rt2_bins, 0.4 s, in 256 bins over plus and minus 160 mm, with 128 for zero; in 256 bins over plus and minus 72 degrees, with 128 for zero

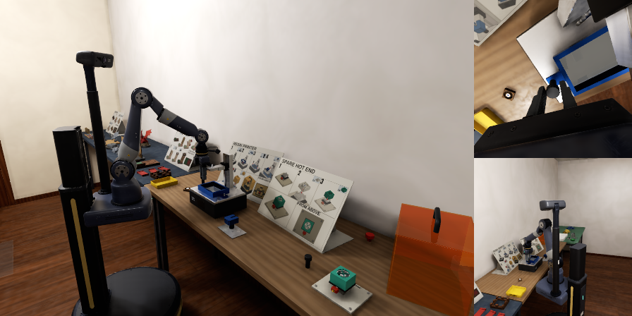R 455 -27 144, 0 0 -100, 13 -99 0, 29. Base. Camera 216 -1460 649, 28 92 -27, 96 -29 -1

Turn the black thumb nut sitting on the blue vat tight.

0 128 128 128 128 128 141 164 128 128 128
